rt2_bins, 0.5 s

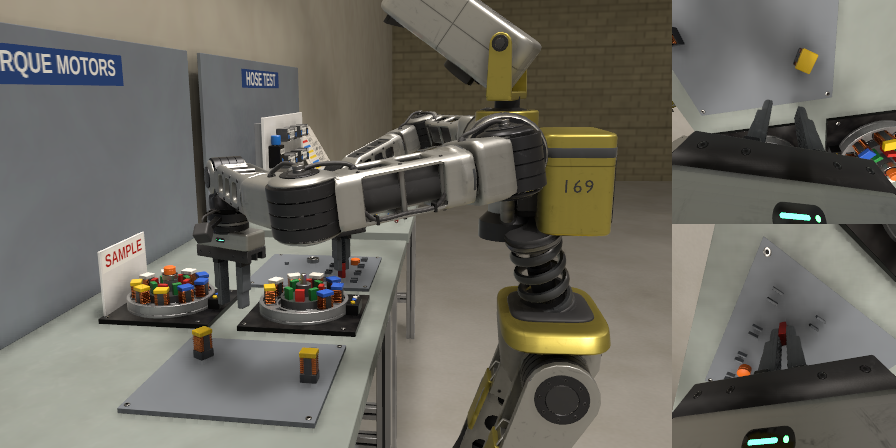R 381 -268 31, 0 -1 -100, 69 72 -1, 9. L 485 155 85, 0 -1 -100, 93 -36 0, 33. Base. Camera 116 1102 422, 19 -96 -21, -98 -19 -2

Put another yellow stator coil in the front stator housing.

0 128 128 128 128 128 128 255 155 165 118 129 128 106 179 128 128 128
